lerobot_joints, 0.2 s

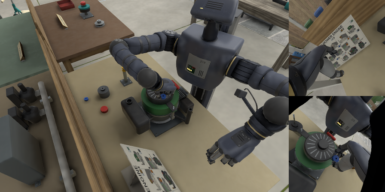R joints 104 18 -85 87 141 -104 -91, 395 -24 1013, 0 -1 -100, -99 17 0, 19, tips 15 29 124, 24 63 125, 6 64 125, -10 43 56, -22 42 51. L joints 123 67 -95 102 100 -75 13, 521 300 1072, 0 0 -100, -91 42 0, 58, tips 15 -10 125, 24 -83 126, 6 -83 125, -10 -40 66, -22 -39 60. Torso joints 569. Base. Camera 837 272 1639, -47 -44 -76, -65 76 -4
{"right_j1.pos": 104.2, "right_j2.pos": 17.8, "right_j3.pos": -84.8, "right_j4.pos": 86.7, "right_j5.pos": 140.6, "right_j6.pos": -104.1, "right_j7.pos": -91.3, "right_grip.pos": 20, "right_thumb_x.pos": 15.3, "right_thumb_y.pos": 29.3, "right_thumb_z.pos": 123.9, "right_index_x.pos": 24.1, "right_index_y.pos": 62.7, "right_index_z.pos": 125.3, "right_middle_x.pos": 6.5, "right_middle_y.pos": 64.4, "right_middle_z.pos": 124.6, "right_ring_x.pos": -10.3, "right_ring_y.pos": 42.9, "right_ring_z.pos": 55.8, "right_little_x.pos": -21.8, "right_little_y.pos": 41.7, "right_little_z.pos": 50.8, "left_j1.pos": 122.8, "left_j2.pos": 66.8, "left_j3.pos": -95.2, "left_j4.pos": 102.2, "left_j5.pos": 100.2, "left_j6.pos": -75.2, "left_j7.pos": 12.9, "left_grip.pos": 60, "left_thumb_x.pos": 15.2, "left_thumb_y.pos": -10.4, "left_thumb_z.pos": 124.6, "left_index_x.pos": 23.9, "left_index_y.pos": -83.0, "left_index_z.pos": 125.5, "left_middle_x.pos": 6.1, "left_middle_y.pos": -83.2, "left_middle_z.pos": 125.3, "left_ring_x.pos": -10.2, "left_ring_y.pos": -40.4, "left_ring_z.pos": 65.7, "left_little_x.pos": -21.8, "left_little_y.pos": -38.8, "left_little_z.pos": 59.8, "t1.pos": 568.6, "forward.pos": 0.0, "left.pos": 0.0, "turn_left.pos": 0.0}

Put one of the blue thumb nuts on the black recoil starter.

{"right_j1.pos": 103.8, "right_j2.pos": 11.2, "right_j3.pos": -84.6, "right_j4.pos": 83.8, "right_j5.pos": 140.3, "right_j6.pos": -103.0, "right_j7.pos": -92.5, "right_grip.pos": 5, "right_thumb_x.pos": 17.0, "right_thumb_y.pos": 44.2, "right_thumb_z.pos": 119.4, "right_index_x.pos": 22.6, "right_index_y.pos": 55.5, "right_index_z.pos": 123.1, "right_middle_x.pos": 6.1, "right_middle_y.pos": 57.2, "right_middle_z.pos": 121.7, "right_ring_x.pos": -10.6, "right_ring_y.pos": 43.2, "right_ring_z.pos": 55.6, "right_little_x.pos": -21.4, "right_little_y.pos": 41.7, "right_little_z.pos": 50.7, "left_j1.pos": 122.9, "left_j2.pos": 66.7, "left_j3.pos": -95.2, "left_j4.pos": 102.2, "left_j5.pos": 100.2, "left_j6.pos": -75.2, "left_j7.pos": 13.0, "left_grip.pos": 60, "left_thumb_x.pos": 15.2, "left_thumb_y.pos": -10.5, "left_thumb_z.pos": 124.6, "left_index_x.pos": 23.9, "left_index_y.pos": -82.9, "left_index_z.pos": 125.5, "left_middle_x.pos": 6.1, "left_middle_y.pos": -84.2, "left_middle_z.pos": 125.3, "left_ring_x.pos": -10.2, "left_ring_y.pos": -40.2, "left_ring_z.pos": 65.6, "left_little_x.pos": -21.5, "left_little_y.pos": -38.8, "left_little_z.pos": 59.9, "t1.pos": 568.2, "forward.pos": 0.0, "left.pos": 0.0, "turn_left.pos": 0.0}
